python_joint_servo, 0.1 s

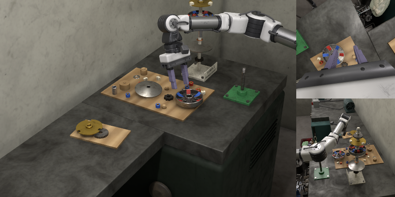R joints 36 94 -80 77 -69 101 -101, 787 77 989, -24 23 -94, 57 82 6, 49. Torso joints 622. Base. Camera 463 1551 1856, 25 -81 -52, -96 -27 -3
arm.servo_j([0.626, 1.638, -1.396, 1.337, -1.199, 1.770, -1.762])
arm.gripper.move(0.049)
torso.move(0.622)
base.move(0.000, 0.000, 0.000)

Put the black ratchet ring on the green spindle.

arm.servo_j([0.604, 1.615, -1.425, 1.161, -1.209, 1.801, -1.832])
